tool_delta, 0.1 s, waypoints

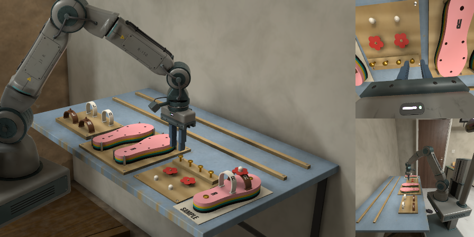R 16 646 1419, 1 100 1, -65 0 76, 30. Base. Camera 719, 1 37 93, 100 -3 0

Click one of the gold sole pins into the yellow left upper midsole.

R496495502500502500500 B501500501
